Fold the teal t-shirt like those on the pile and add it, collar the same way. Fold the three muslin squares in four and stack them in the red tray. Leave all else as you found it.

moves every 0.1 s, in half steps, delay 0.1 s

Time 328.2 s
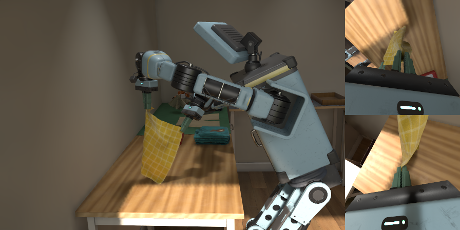C513 R505607629447578468453505588002e539595717 L466576621497600500430498572009e510536558

R518480500505520476500 L495512511500472500500
R517480497505520476500e466460468 L497514512500472500500
R517478497507520477500e467444476 L497514512501472498500
R519478498507520477500e471440477 L497514512501472498500
R519480498505520476500e476444480 L496516513501472498500
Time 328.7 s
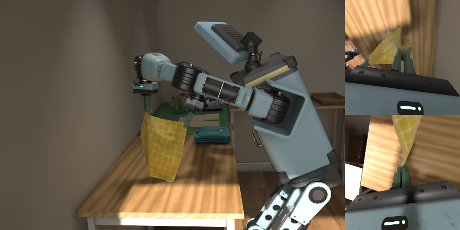C513 R510602628461590481472508596002e530583709 L465580624498600500414499551009e510538562

R520478496505520476500e480442482 L498514514500472500500
R520478496507520477500e483440481 L498514514500472500500
R520476496506520478500e486442482 L498514514501472498500
R518478495504520478500e490444484 L496516513501472498500
R519476493505520476500e492444485 L498516514501472498500
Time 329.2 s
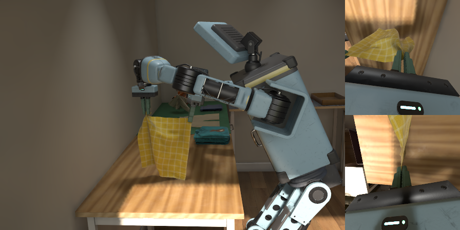C513 R515595627479597492493507600002e526568704 L464584628500600500403500526008e511540567

R520476494505520476500e495446482 L499516515500472500500
R519476493506518478500e498450490 L498514514500474500500
R516480494505516480500e501454494 L498512513501478498500
R512484497502514486500e503464495 L499512511501482498500
R508488497502510490500e503474499 L499508506500488500500
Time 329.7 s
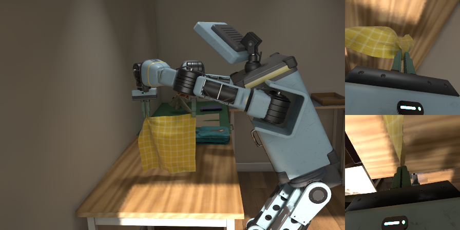C513 R519590626497600498510502599002e525555701 L464588632501600500400501503008e511542571

R504494497e501486498 L500504504500494500500
Re500496500
hold
hold
hold
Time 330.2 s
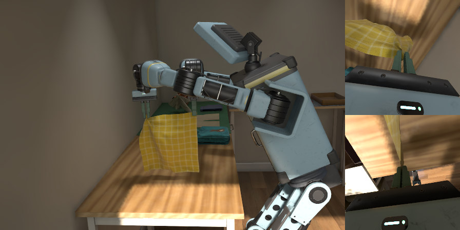C513 R520589626499600499512501599002e526553701 L464589632501600500400501500008e512543572

hold
hold
hold
hold
hold
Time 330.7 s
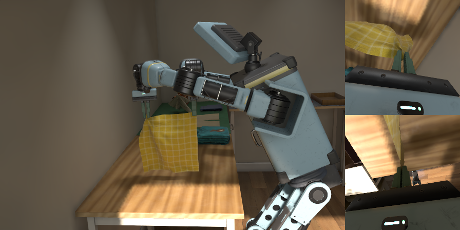C513 R520589626499600499512501599002e526553701 L464588632501600500400501500008e512543572

hold
hold
hold
hold
hold
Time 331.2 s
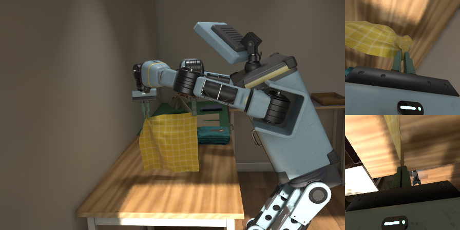C513 R520589626499600499512501599002e526553701 L464588632501600500400501500008e512543572

hold
hold
hold
hold
hold
